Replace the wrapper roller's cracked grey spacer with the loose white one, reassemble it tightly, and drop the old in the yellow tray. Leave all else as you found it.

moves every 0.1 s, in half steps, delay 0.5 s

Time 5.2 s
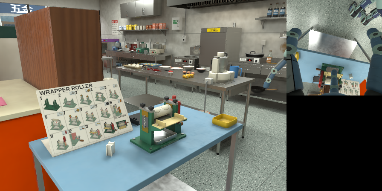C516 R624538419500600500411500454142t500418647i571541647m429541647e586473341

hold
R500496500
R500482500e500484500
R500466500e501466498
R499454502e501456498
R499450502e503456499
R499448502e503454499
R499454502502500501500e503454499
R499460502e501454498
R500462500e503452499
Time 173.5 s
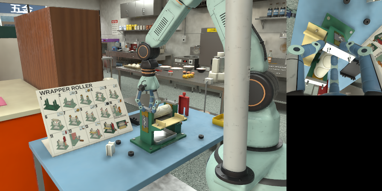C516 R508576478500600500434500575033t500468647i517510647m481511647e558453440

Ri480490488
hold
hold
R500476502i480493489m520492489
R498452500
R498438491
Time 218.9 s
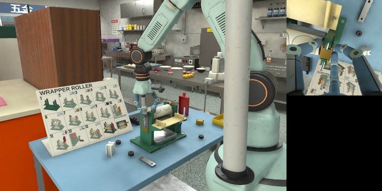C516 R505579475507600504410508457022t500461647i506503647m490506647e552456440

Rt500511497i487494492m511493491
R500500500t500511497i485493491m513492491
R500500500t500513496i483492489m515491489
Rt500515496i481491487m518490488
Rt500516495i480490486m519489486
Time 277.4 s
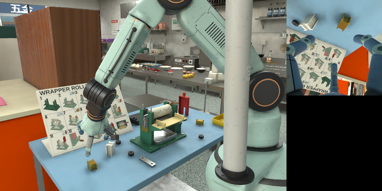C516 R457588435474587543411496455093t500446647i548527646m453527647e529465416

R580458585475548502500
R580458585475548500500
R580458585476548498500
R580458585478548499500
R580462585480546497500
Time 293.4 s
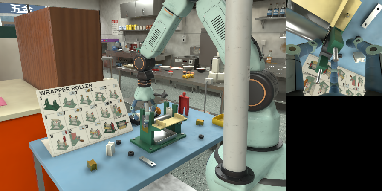C516 R504588478500600499425500434057t500463646i531518646m469518647e549459445

Rt500504500i496498500m504497500
Rt500499500i497498500m505498500
Ri497498500m505498500
Ri497498500m505498500
Ri497498500m504497500
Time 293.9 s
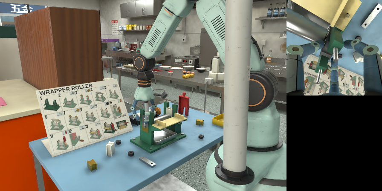C516 R504588478500600499425500434044t500468647i526515646m475514647e549459445

Ri497498500m504497500
Ri497498500m504497500
Ri496498500m505497500
Ri501500500m505497500
Rm505497500
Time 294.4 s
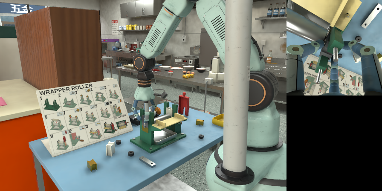C516 R504588478500600499425500434038t500466647i522513646m481511647e549459445

Rm505497500
Rm505497499
Rm505497499
Rt500503499i497498499m504497497
Rt500510498i489494496m510494494
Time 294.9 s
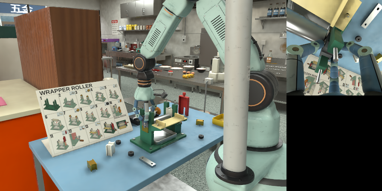C516 R504588478500600499425500434031t500467646i520511646m488507647e549459445

Rt500516495i483490491m515490489
Ri484491491m516489488
Rt500516494i489494494m514488489
Ri493495497m513489491
Ri492495496m512489491
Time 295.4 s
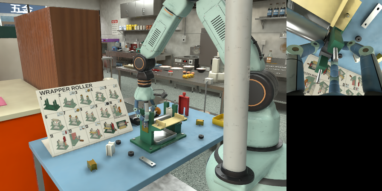C516 R503588478500600499425500434025t500467646i518510645m493505646e549459445

hold
R499498498
R500488498
R500478500
R500468500
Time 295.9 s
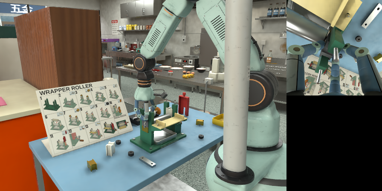C516 R504588478500600500425500434016t500469646i509506642m497505644e549459446

R500464498
R499462498
R498462500
R500462500
R500468498
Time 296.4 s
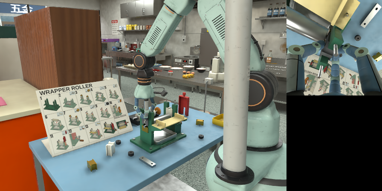C516 R504584478500600500425500434016t500469646i509506642m497505644e551457444

R500482498m512488490
R498494500
hold
hold
R500488500
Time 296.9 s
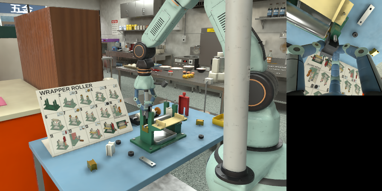C516 R504574478500600500425500434016t500469646i509506642m497505644e556454440

R500474500
R500464500m511487491
R500458498
R500440500
R505422503
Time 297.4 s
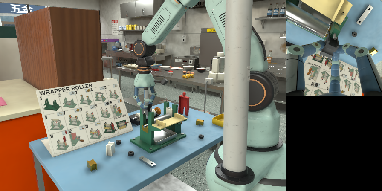C516 R503572478500600499425500434016t500469646i509506642m498505644e557453439

R518420511
R533432518
R550454531
R565476538
R574498543
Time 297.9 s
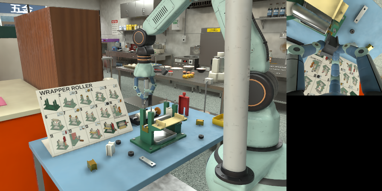C516 R504558478500600500425499434015t500469646i509506642m498505644e564450434

R578512543
R576522543i491495495m510486490
R577528541
R576530543500500498500
R576532543
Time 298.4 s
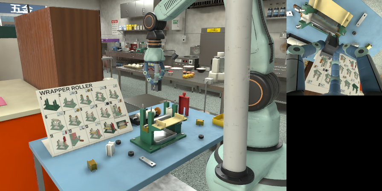C516 R520548488499600499425499434015t500469646i509506642m498505644e573447431

R574532543
R575532541500500498500
R576532543
R576532543500500498500
R576534543
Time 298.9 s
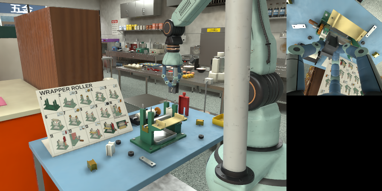C516 R541556499499600499425499434015t500469646i509505642m498505644e575447434

R576532543
R576532543500500498500
R574532543
R574532543m509485490
R576532543
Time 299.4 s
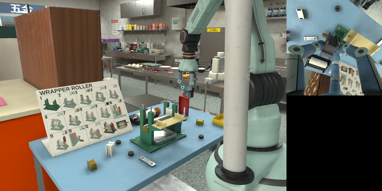C516 R560564509500600498425499434015t500469646i509505642m498505644e577450443

R577532541
R574532543500500498500
R574532543
R575532541
R577532541
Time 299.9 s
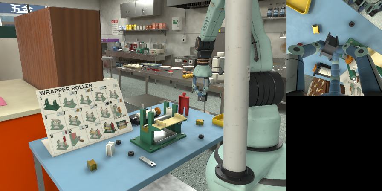C516 R580572521500600498425498434015t500469646i509505642m498505644e582454456

R575532541
R575536541500502500500
R569540539
R556554532500500498500
R540564522
